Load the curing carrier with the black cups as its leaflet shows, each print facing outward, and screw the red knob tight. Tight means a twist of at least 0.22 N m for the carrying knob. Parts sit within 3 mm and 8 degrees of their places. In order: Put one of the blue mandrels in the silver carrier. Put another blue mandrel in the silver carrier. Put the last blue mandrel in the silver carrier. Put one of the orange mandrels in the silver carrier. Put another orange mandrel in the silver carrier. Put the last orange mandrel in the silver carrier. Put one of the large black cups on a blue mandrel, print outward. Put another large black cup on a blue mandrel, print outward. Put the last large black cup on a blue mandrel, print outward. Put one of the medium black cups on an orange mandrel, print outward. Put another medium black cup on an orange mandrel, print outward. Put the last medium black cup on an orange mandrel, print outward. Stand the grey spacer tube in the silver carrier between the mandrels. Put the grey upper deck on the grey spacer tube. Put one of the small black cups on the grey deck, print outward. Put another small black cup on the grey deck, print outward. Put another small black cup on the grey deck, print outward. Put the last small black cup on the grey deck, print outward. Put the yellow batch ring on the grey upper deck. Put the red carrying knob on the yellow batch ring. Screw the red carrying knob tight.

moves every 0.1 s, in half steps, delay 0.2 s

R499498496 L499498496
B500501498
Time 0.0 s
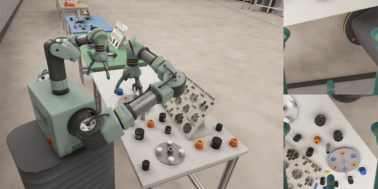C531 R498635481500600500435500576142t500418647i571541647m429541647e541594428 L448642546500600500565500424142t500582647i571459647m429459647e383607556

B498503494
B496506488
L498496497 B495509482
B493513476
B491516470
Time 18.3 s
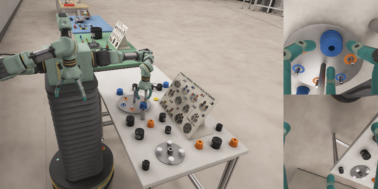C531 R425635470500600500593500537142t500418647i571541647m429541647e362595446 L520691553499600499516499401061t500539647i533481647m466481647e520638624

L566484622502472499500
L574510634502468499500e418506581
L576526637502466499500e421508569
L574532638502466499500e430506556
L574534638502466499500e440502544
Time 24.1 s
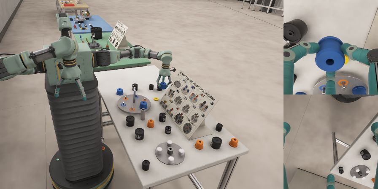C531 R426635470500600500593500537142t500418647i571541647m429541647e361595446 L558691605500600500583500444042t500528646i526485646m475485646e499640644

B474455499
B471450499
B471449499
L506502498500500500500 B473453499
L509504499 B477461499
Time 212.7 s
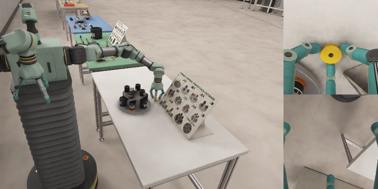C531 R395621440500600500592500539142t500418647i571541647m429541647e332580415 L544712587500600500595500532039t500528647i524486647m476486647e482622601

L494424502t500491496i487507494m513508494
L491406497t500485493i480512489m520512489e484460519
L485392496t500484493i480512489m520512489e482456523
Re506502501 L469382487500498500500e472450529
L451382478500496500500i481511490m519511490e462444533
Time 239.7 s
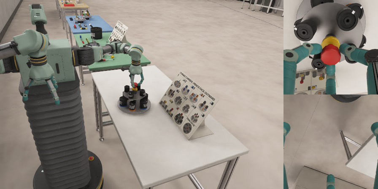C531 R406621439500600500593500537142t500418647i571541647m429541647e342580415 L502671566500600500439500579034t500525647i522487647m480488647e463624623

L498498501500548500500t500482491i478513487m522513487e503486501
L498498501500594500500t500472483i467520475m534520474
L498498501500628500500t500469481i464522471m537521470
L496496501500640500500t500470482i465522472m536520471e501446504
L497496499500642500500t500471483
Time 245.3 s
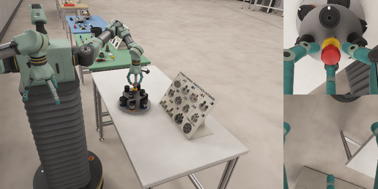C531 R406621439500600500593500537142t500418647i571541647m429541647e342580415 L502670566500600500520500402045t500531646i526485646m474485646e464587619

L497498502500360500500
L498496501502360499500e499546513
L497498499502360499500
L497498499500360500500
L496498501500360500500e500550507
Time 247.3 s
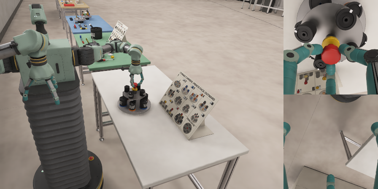C531 R406621439500600500593500537142t500418647i571541647m429541647e342580415 L502670566500600500445500583033t500525647i521487646m479488647e462623623

Lt500480492i479512488m521512488
Lt500470484i467519476m533519476
L497496502500508500500t500469482i465520472m535520472
L498496501500548500500m534520473
L498496501500592500500e501466504
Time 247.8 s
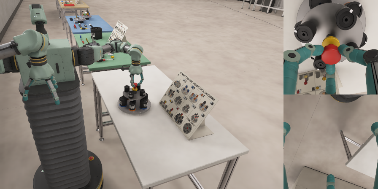C531 R406621439500600500593500537142t500418647i571541647m429541647e342580415 L502671566500600500445500583028t500523646i519489646m482489646e463623623

L498496501500624500500i466521473
L498496501499636498500e501450502
L498496501499640498500
L498496501499640498500e500450500
L498496501500640500500
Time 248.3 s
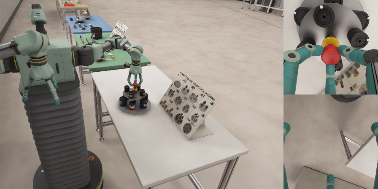C531 R406621439500600500593500537142t500418647i571541647m429541647e342580415 L502671566500600500518500598028t500522646i518488645m482489645e463615624

L498496501500640500500e507452493
L498496501500640500500
L498496501499640498500
L498496501499640498500e505454489
L498496501499640498500
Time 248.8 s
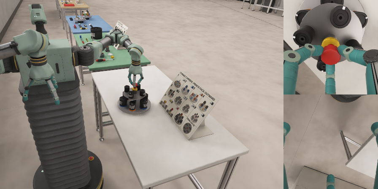C531 R406621439500600500593500537142t500418647i571541647m429541647e343580415 L502671566499600500595501531028t500522646i518488645m482489645e463604623

L500496500500642500500e506460491
L500496500500642500500
L500496500500640500500
L500496500499640498500e504462488
L500496500499640498500
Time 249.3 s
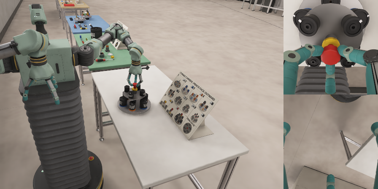C531 R406621439500600500593500537142t500418647i571541647m429541647e343580415 L502671566499600501572501431028t500522645i518488645m482489646e463594621

L500496500499640498500e504466488
L500496500500640500500
L500496500500640500500e507468485
L500496500498640501500
L498496501497640499500e500476490
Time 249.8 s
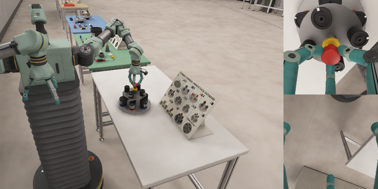C531 R406621439500600500593500537142t500418647i571541647m429541647e343580415 L502671566500600501474501403028t500522645i518488645m481489646e464585618

L498496501497642499500
L497496499499642498500i467522474m536519473e506474484
L497496499500640500500
L497496499500632500500e507480485
L498496501500592500500
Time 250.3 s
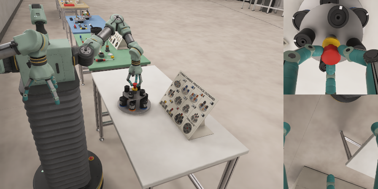C531 R406621439500600500593500537142t500418647i571541647m429541647e342580415 L502671566500600500403500477028t500522646i518488645m481489646e465578615

L498496501500548500500
hold
hold
hold
Lt500477488i474517482m528515481
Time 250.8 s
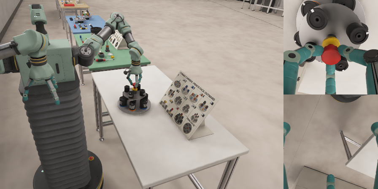C531 R406621439500600500593500537142t500418647i571541647m429541647e342580415 L502671566500600500404500529028t500522646i518488645m482489646e466575613

Lt500492497i490506496m511506496
Lt500501500i501500500m499500500
Lt500502500i501499500m498499500
Lt500502500i502498500m498498500
Lt500503500i503498500m497498500
Lt500505500i506497500m495497500
hold
Lt500502500
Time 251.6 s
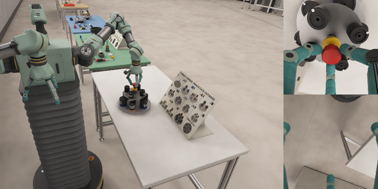C531 R406621439500600500593500537142t500418647i571541647m429541647e342580415 L502671566500600500404500529036t500527646i522486646m478487646e465575613

hold
L496498501499492498500
L496496501499452498500
L496496501499406498500
L498496501500374500500e499526516
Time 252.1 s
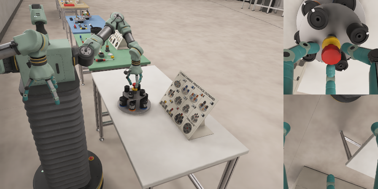C531 R406621439500600500593500537142t500418647i571541647m429541647e342580415 L502671566500600500403500525044t500530646i526484646m474485646e465575613

L498498501500364500500
L498498501500362500500
L497498502500360500500e501530512
L497498502500360500500
L496498501500360500500e499538516
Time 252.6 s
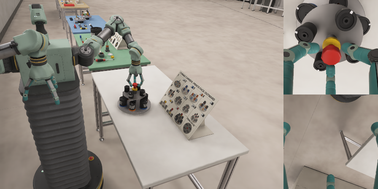C531 R406621439500600500593500537142t500418647i571541647m429541647e342580415 L502671566500600500423500436044t500530646i526484646m474485646e465580616

L497496499500360500500
L497496499500360500500
L498496501502360499500e501538512
L498498501502360499500
L497498502500360500500
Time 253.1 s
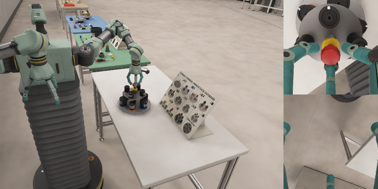C531 R406621439500600500593500537142t500418647i571541647m429541647e342580415 L502671566500600500520500402044t500530646i526484646m474485646e464587619

L497498502500360500500e501542509
L497498502500360500500
L497498499502360499500e501548512
L498498501502360499500
L497496499500360500500
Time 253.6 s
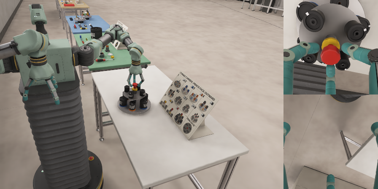C531 R406621439500600500593500537142t500418647i571541647m429541647e342580415 L502671566499600500596501471044t500530646i526484646m474485646e463596622

L498496501500360500500e500550507
L498496501500360500500
L497498502500360500500
L496498501500360500500e502556499
L496498501500360500500
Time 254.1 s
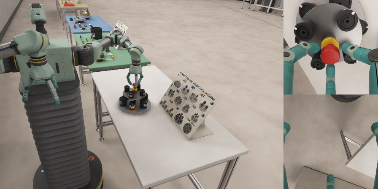C531 R406621439500600500593500537142t500418647i571541647m429541647e342580415 L502671566500600500571500570044t500530646i526484646m474485646e462606624

L497498499500360500500
L498496501500360500500e507550493
L498496501500368500500t500497500i498502500m503502500
L498498501500408500500t500496500i497502500
L497498502500454500500t500496500
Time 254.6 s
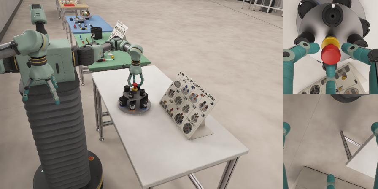C531 R406621439500600500593500537142t500418647i571541647m429541647e342580415 L502671566500600499472501596044t500530646i526484646m474485646e462618624

Lt500496500i497502500m503502500
Lt500496500i497502500m503502500
L497496499500500500500t500496500m503502500
Lt500501500i497502500m503502500
Li497502500m504502500
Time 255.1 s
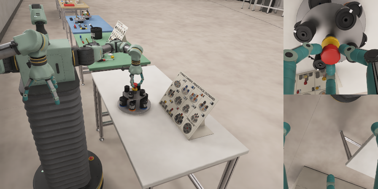C531 R406621439500600500593500537142t500418647i571541647m429541647e342580415 L502671566500600500445500583034t500524646i522487646m479488646e462622623

L497498499500508500500t500499500i501500500m500499500
L497498502500548500500t500486495i486508493m514508493e503488498
L497498502500594500500t500475488i473515483m527515482
L497498502500626500500t500468482i465521473m536520472
L498496501500636500500t500470482e504444502
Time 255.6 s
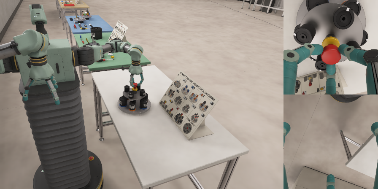C531 R406621439500600500593500537142t500418647i571541647m429541647e342580415 L502671566500600500459500591030t500523646i520488646m480489646e463622623

L498496501500638500500t500471483i466521474
L497496499499640498500e502454499
L497496499499640498500
L498496501500640500500
L498496501500640500500e504450495
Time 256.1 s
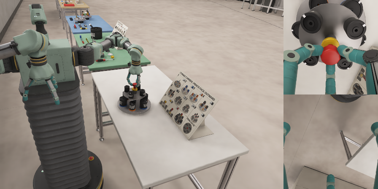C531 R406621439500600500593500537142t500418647i571541647m429541647e342580415 L502671566500600500558500582028t500522646i519488645m482489645e463610624

L498496501500640500500
L498496501500640500500e504458492
L498496501500640500500
L498496501500640500500
L498496501500640500500e505458489
